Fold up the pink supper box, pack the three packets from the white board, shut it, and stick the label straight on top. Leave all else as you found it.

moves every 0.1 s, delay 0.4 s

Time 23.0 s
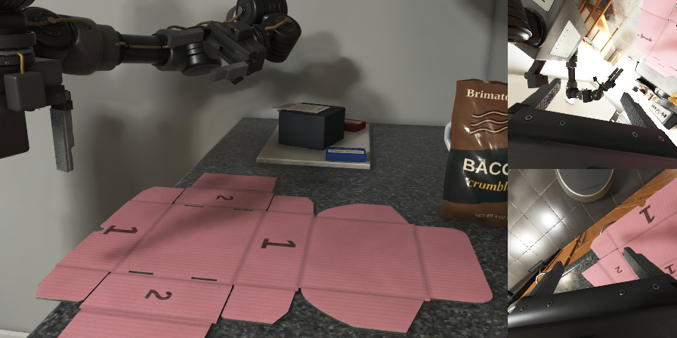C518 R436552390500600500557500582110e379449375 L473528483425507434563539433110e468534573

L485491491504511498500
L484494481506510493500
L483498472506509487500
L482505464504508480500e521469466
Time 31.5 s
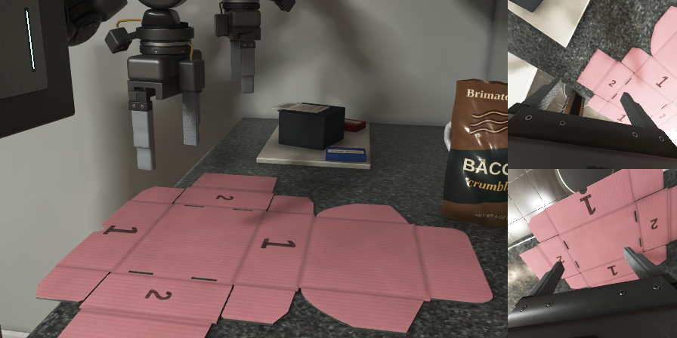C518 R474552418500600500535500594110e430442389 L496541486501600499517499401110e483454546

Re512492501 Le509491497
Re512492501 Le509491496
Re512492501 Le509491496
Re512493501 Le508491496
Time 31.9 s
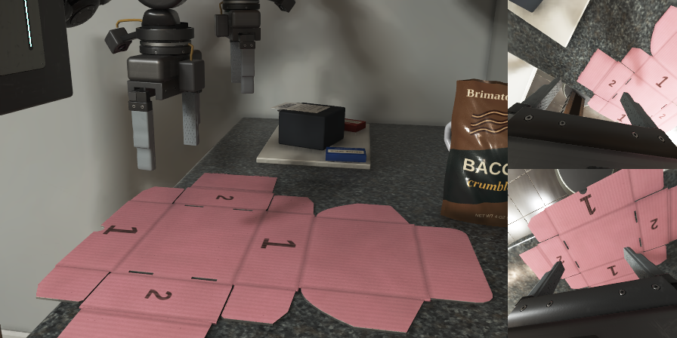C518 R474552418500600500535500594110e435438389 L496541487501600499517499401110e487450545

Re510494501 L500499500e507492496
Re509494501 Le506493497
R500499500e507495501 Le505494498
Re506496501 Le504495498
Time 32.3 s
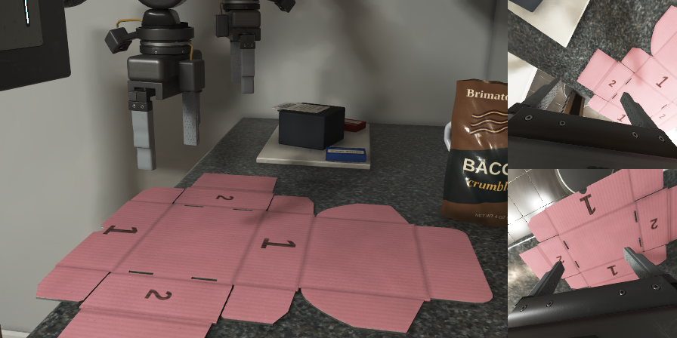C518 R474552418500600500535500594110e440435389 L496541486501600499517499401110e491446543

Re504497501 Le503496498
Re503497500 L500499500e503497499
hold
hold
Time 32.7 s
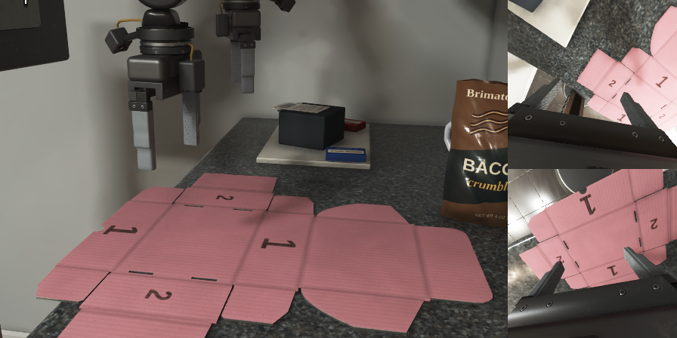C518 R474552418500600500535500594110e444433390 L496541486500600499517499401110e493443542

hold
hold
R491499481500522500460e499509463 L490506497500503500460
R483500462500543500460e496523426 L481514493500507500460
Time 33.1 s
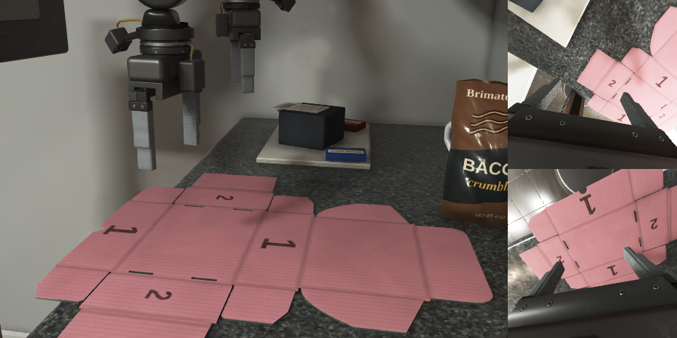C518 R474552418500600500535500594110e445432390 L496541486501600499517499401110e495442541

R480501450500553500460e490534412 L477518489501509500460
R479502447500554500460e483530427 L477518487501508500460
R479502449500554500467e476519440 L477518489500508500463
R479501456500553500500e473517448 L477518493499508500500
R481501463500553501500e474516455 L477518495498509501500
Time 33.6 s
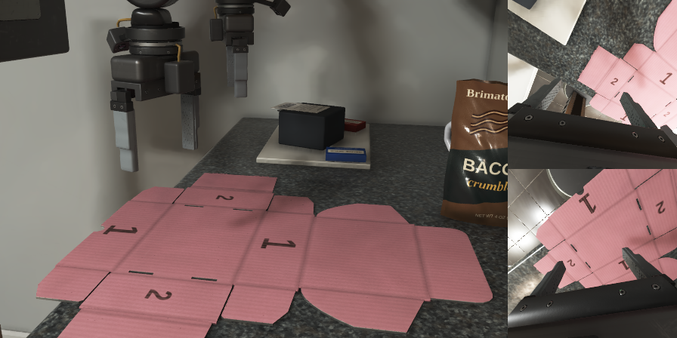C518 R471552411500600500561500579098e445436375 L492544486500600499512499401102e496443539

R482504468500554501500e477513466 L477518493498509501500
R485508477500554501500e484511477 L478518491498508500500
R486511487501554501500e490512485 L478518490497508500500
R488513496502553501500e494513488 L479518491497508500500
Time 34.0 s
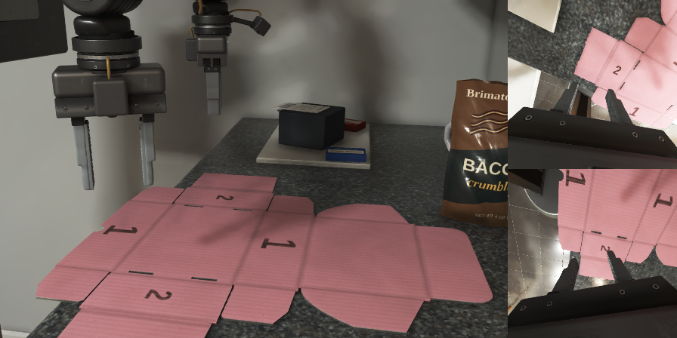C518 R462553390500600501599500513050e435446347 L483552481501600500500500400050e499448530

R489513500502553502500e495514489 L481519492497507501500
R489513502502553502500e495515489 L487520492497504501500
R489515502502553501500e496516491 L492521491497502500500
R492520504503546501500e499519493 L496521490497501500500
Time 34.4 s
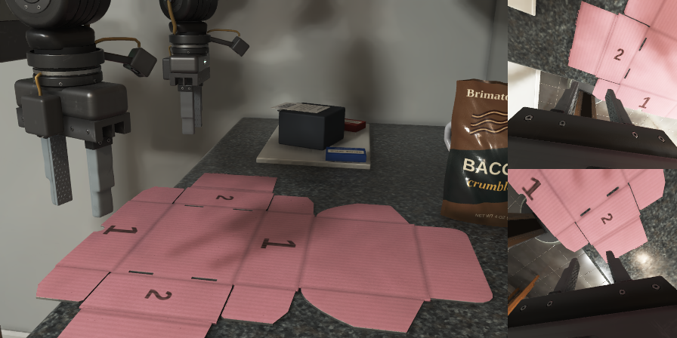C518 R455556380500600502580501439050e427452336 L473559478500600496488496401050e501455522

R494526508504535501500 L497522489497501501500
R498535514505520500500 L498522490497500501500
R502540518505508500500 L499521491497500500500
R502528513504502500500 L500513495
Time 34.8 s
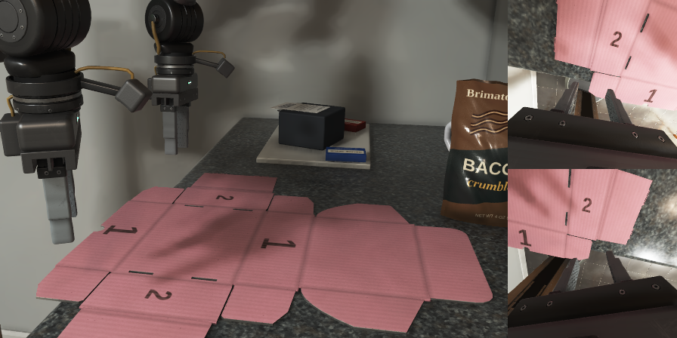C518 R450562380500600505515505401050e425458332 L467568474499600492481492402050e503464516

R501510505 L500504498499500500500
hold
L498499500
hold
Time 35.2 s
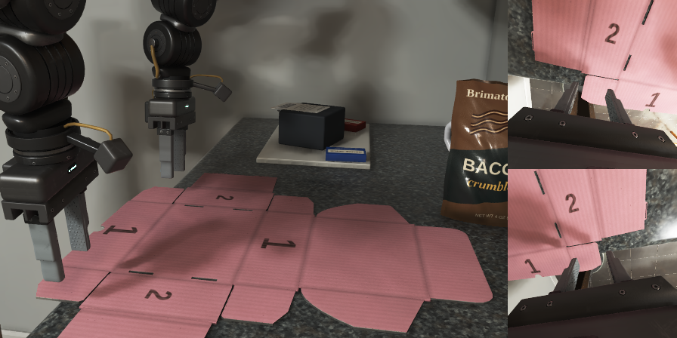C518 R449576385502599511481512403050e428472331 L466577470498599488480488403050e505474514

hold
hold
R501499500
hold
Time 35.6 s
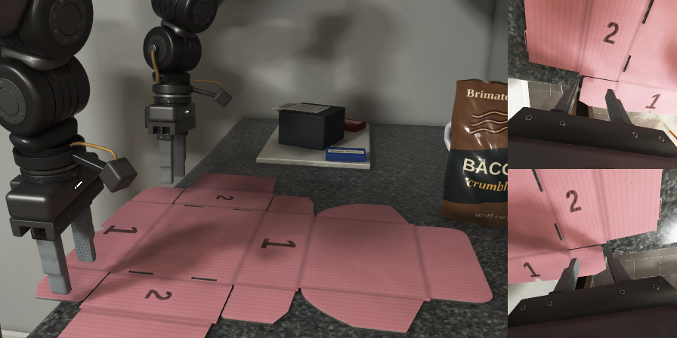C518 R449578386502599513481513403050e428474331 L466578469498599487480487403050e505476514

hold
hold
hold
R500510501 L500509499
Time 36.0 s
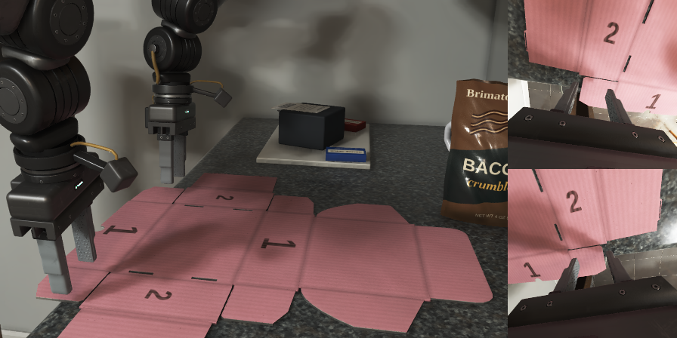C518 R450578386502599513481513403050e428474331 L466578469498599487480487403050e505476514

R500519502499500499500e502524500 L500518498500499501500
R500517502e501524499 L500517498
R501509502e501512500 L501509497
R501503504 L499503496
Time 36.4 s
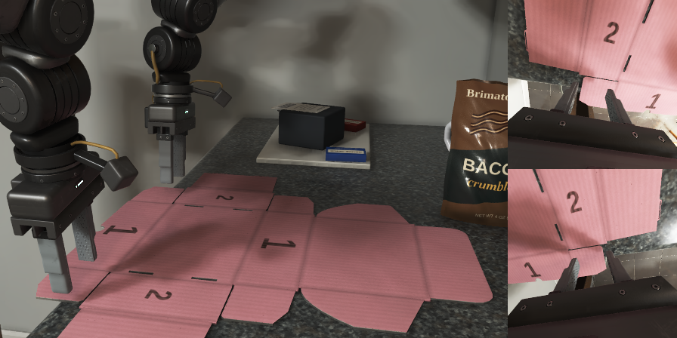C518 R450578386502599513481513403050e428474331 L466578469498599487480487403050e505476514

R501503507501500500500 L499503492
R502503510 L498503490
R502502510 L498501488
R502497509500500500500 L498497492500500500500
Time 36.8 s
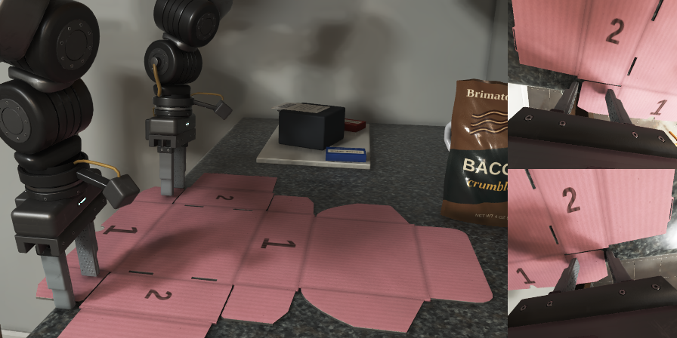C518 R450583387503599511481511403051e429481331 L466583469498599488481488402051e505481513

R502492509498500501500 L499492492501500500500
R502488510497500501500 L499487492503500500500
R501487510496500501500 L497486490504500499500
R501486511495500501500 L497486488505500498500
